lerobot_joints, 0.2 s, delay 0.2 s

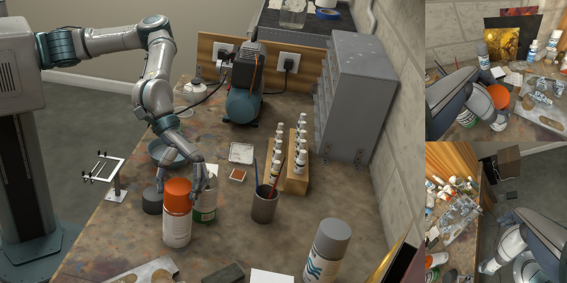R joints 152 55 59 120 83 80 -63, 492 -91 294, 30 72 -62, 49 -68 -55, 93, tips 15 -10 122, 21 103 119, 4 105 123, -13 105 119, -28 101 98. L joints 122 60 57 94 -98 -57 119, 686 307 156, 41 -38 -83, -68 -73 0, 57, tips 18 -9 122, 22 -80 123, 4 -83 123, -12 -80 119, -28 -99 100. Torso joints 669. Camera 1269 18 728, -70 44 -56, 48 87 8
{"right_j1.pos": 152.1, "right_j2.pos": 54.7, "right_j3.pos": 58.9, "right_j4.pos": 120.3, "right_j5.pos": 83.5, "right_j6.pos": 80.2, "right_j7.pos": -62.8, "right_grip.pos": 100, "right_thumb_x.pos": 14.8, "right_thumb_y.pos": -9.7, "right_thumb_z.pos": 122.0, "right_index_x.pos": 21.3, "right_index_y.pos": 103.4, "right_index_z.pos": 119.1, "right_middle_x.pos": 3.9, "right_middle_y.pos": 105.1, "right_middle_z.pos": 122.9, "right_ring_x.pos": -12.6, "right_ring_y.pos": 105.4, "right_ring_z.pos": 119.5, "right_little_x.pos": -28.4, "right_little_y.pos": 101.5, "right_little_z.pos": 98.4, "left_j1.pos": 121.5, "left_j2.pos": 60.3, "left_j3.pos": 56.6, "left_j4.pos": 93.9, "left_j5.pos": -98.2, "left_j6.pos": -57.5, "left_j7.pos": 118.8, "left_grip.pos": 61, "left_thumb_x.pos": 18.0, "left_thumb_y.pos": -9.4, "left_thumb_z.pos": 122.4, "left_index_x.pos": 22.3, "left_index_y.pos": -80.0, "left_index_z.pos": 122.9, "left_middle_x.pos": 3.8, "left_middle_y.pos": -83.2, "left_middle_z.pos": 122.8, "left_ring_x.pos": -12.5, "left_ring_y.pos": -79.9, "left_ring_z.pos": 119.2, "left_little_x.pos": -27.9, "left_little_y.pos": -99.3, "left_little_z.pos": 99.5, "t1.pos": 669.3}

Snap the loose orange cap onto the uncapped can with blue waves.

{"right_j1.pos": 151.7, "right_j2.pos": 54.3, "right_j3.pos": 58.8, "right_j4.pos": 119.8, "right_j5.pos": 83.6, "right_j6.pos": 80.0, "right_j7.pos": -63.0, "right_grip.pos": 100, "right_thumb_x.pos": 14.8, "right_thumb_y.pos": -9.7, "right_thumb_z.pos": 122.0, "right_index_x.pos": 21.3, "right_index_y.pos": 103.4, "right_index_z.pos": 119.1, "right_middle_x.pos": 3.9, "right_middle_y.pos": 105.1, "right_middle_z.pos": 122.9, "right_ring_x.pos": -12.6, "right_ring_y.pos": 105.3, "right_ring_z.pos": 119.5, "right_little_x.pos": -28.4, "right_little_y.pos": 101.5, "right_little_z.pos": 98.4, "left_j1.pos": 120.1, "left_j2.pos": 60.0, "left_j3.pos": 55.4, "left_j4.pos": 95.0, "left_j5.pos": -104.0, "left_j6.pos": -55.8, "left_j7.pos": 122.2, "left_grip.pos": 45, "left_thumb_x.pos": 20.4, "left_thumb_y.pos": -59.0, "left_thumb_z.pos": 104.6, "left_index_x.pos": 20.3, "left_index_y.pos": -53.1, "left_index_z.pos": 118.1, "left_middle_x.pos": 4.4, "left_middle_y.pos": -67.3, "left_middle_z.pos": 119.8, "left_ring_x.pos": -11.5, "left_ring_y.pos": -71.9, "left_ring_z.pos": 118.2, "left_little_x.pos": -28.0, "left_little_y.pos": -99.2, "left_little_z.pos": 99.5, "t1.pos": 668.7}
